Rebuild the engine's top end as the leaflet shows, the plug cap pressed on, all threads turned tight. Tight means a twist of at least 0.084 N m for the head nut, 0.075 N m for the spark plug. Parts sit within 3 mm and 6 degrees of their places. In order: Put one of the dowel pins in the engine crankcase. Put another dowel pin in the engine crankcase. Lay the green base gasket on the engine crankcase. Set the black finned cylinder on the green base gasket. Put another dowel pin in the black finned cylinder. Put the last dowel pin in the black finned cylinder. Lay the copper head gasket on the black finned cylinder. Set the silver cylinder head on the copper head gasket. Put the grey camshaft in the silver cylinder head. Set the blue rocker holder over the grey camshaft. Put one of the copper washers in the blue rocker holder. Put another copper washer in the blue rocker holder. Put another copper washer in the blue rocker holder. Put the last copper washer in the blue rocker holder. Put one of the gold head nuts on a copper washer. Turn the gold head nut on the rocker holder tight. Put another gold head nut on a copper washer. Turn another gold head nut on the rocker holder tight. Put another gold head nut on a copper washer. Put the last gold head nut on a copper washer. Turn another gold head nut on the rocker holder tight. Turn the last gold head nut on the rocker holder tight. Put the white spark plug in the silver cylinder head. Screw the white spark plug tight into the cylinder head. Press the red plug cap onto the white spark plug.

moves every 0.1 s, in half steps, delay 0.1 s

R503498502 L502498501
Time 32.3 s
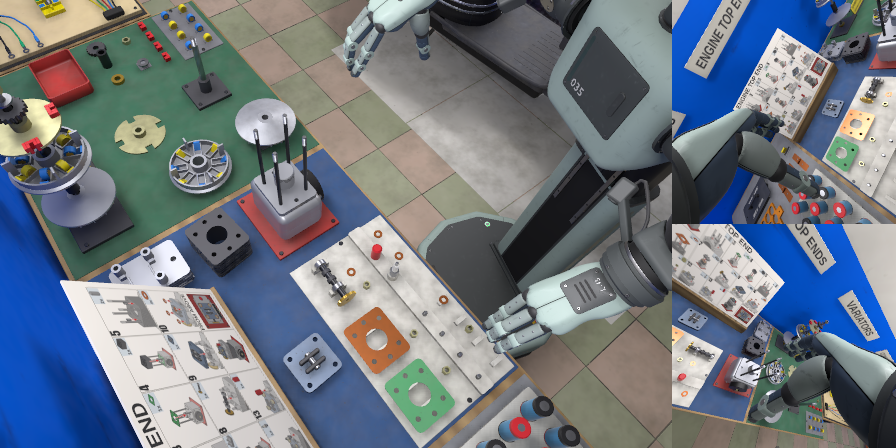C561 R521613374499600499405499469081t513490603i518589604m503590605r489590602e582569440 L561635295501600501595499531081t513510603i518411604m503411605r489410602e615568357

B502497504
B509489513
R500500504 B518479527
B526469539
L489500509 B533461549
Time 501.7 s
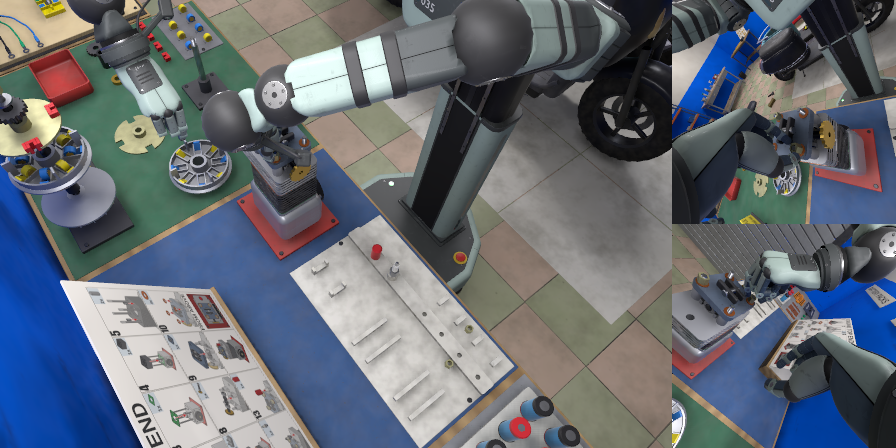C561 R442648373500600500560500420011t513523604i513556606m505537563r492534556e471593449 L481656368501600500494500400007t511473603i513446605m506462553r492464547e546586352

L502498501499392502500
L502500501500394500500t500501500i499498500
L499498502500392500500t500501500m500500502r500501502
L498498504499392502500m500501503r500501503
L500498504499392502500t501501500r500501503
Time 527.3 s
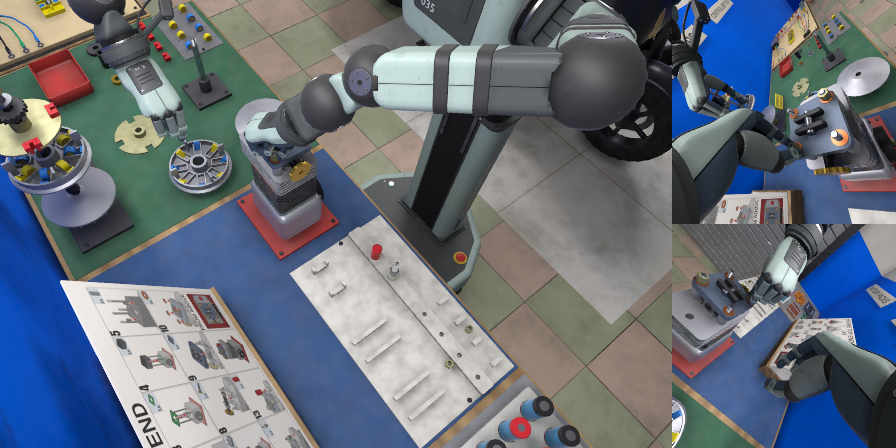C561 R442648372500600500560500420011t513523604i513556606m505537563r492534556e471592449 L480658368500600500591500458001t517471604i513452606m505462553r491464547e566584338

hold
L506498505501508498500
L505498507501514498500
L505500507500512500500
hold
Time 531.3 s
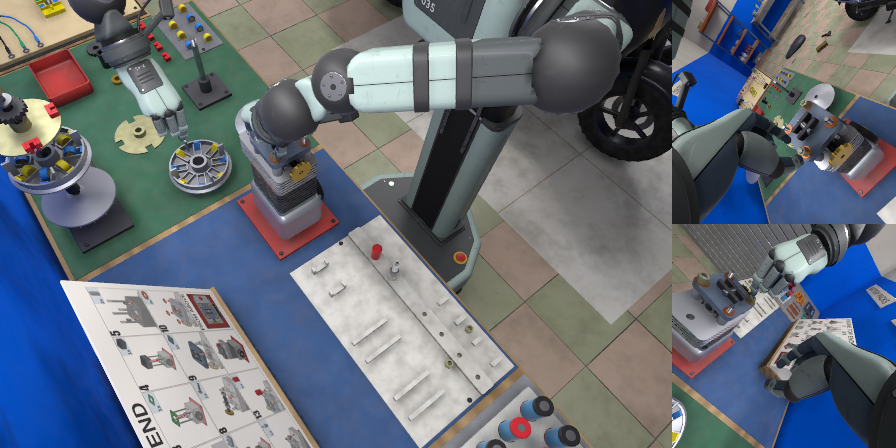C561 R442648373500600500560500420011t513523604i513556606m505537563r492534556e471592449 L481651368501600500553500415012t513478604i513443605m505463559r491466555e561583342

L535496484502480501500m500500502
L542508479500474500500
L543514477500470500500m500500501
L542516479500472500500m500500501
L542518479500472500500
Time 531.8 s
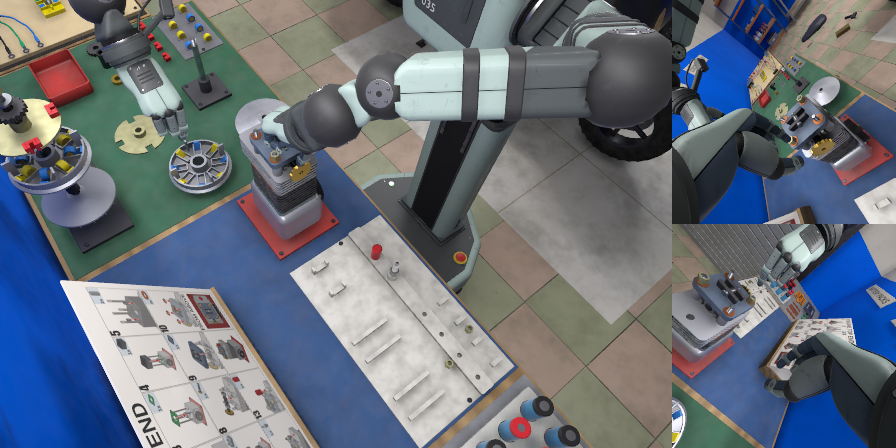C561 R442648373500600500560500420011t513523604i513556606m505537563r492534556e471592449 L490651363500600501569500428014t513479604i513442605m505463562r491466555e573582336

L553526471500464500500
L569538463501454498500
L580548458500448500500
L585554454498444499500e584542476
L585556454498442499500
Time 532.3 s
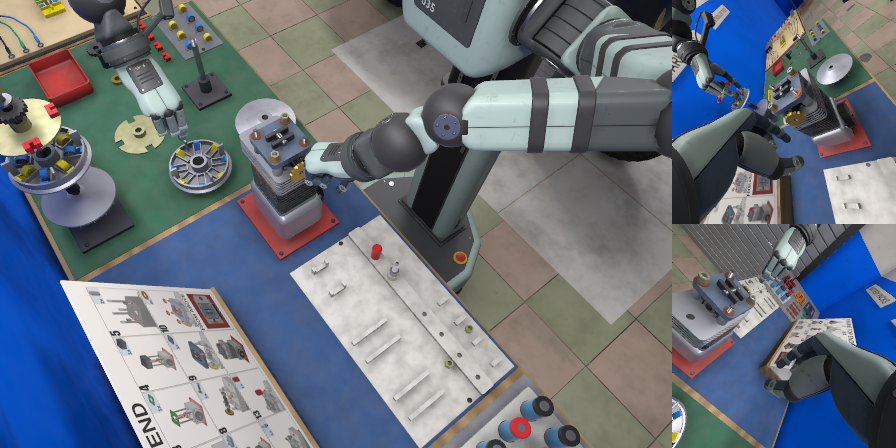C561 R442648373500600500560500420011t513523604i513556606m505537563r492534556e471592449 L505660354500600501591500459014t513479604i513442605m505463562r491466555e592587330

L585558454500442500500
L584556456500442500500
L584556456498442499500
L584556456499442497500
L585556454501442498500
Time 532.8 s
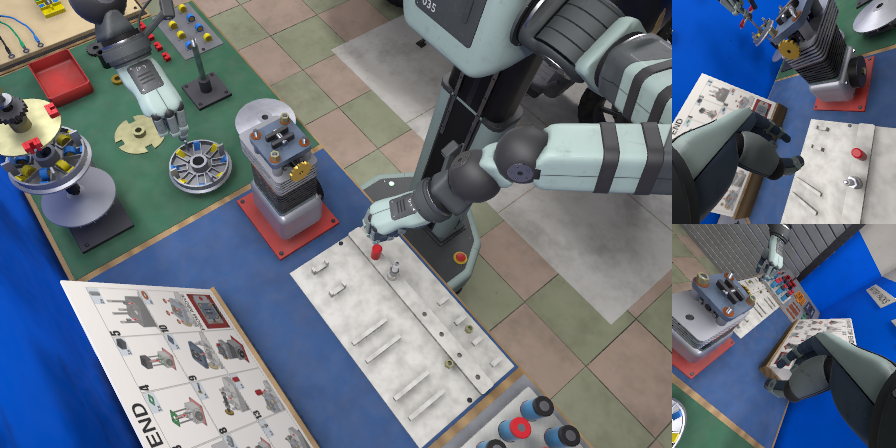C561 R442648372500600500560500420011t513523604i513556606m505537563r492534556e471592448 L528676341499600501599500512014t513479604i513442605m505463562r491466555e616602327

L585556454500442500500
L586556457498442499500
L586558457498442499500
L584556456498442499500e559580547
L584556456499442497500e549566548
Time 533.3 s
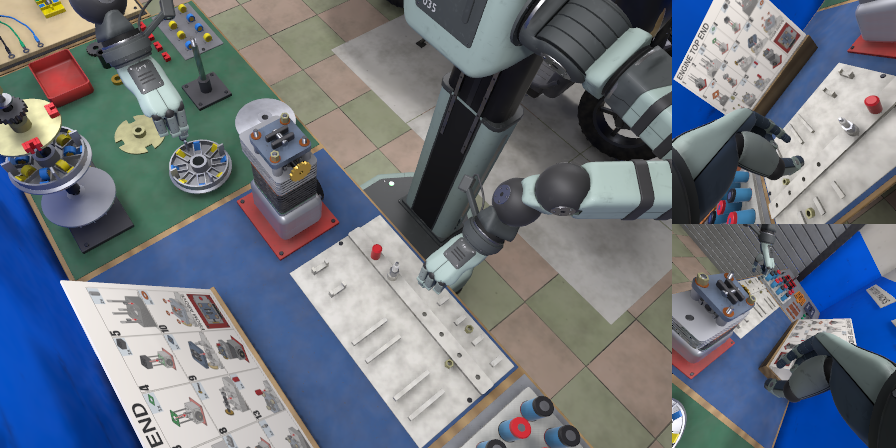C561 R443648372500600500560500420011t513523604i513556606m505537563r492534556e471593448 L550691328499600501578500562014t513479604i513442605m505463562r491466555e637626335

L583554457499444497500e542554549
L570546464498454499500e532540543
L554536474498464499500e521524529
L530518486498480499500
L511504497500494500500
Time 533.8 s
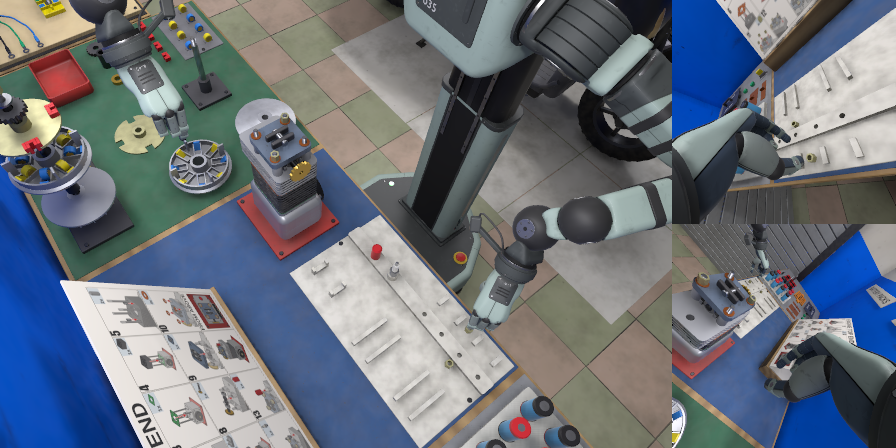C561 R443648372500600500560500420011t513523604i513556606m505537563r492534556e471593448 L570705317500600500543500590014t513479604i513442605m505463562r491466555e647640348

L501498503
hold
L499498502500502500500
L499504502500512500500
L501510503500522500500
